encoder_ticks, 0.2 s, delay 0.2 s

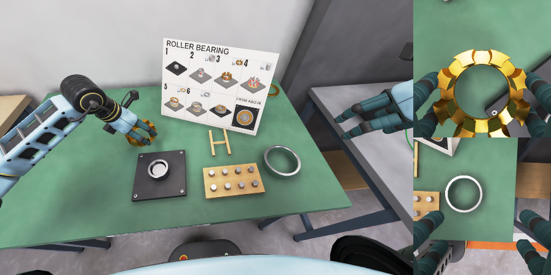R joints 78 108 -43 136 110 -95 119, 322 -359 280, 31 2 -95, 6 -100 0, 78, tips 19 -48 131, 19 47 131, -19 47 131, -19 -47 131. L joints 48 51 -46 112 -114 88 -81, 500 188 96, 27 -20 -94, -62 -78 -1, 84, tips 19 49 131, 19 -51 132, -19 -50 132, -19 50 132. Torso joints 707. Base. Camera 126 -7 539, 59 -5 -80, -9 -100 0
2939,3277,1554,3596,3302,964,3405,78,19,-48,131,19,47,131,-19,47,131,-19,-47,131,2598,2625,1523,3326,747,3048,1132,84,19,49,131,19,-51,132,-19,-50,132,-19,50,132,707,0,0,2048

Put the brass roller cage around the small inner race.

2939,3277,1553,3596,3301,964,3405,79,19,-48,131,19,47,131,-19,47,131,-19,-47,131,2533,2662,1492,3559,721,3072,1276,69,18,15,128,19,2,121,-19,3,121,-19,-2,121,707,0,0,2048
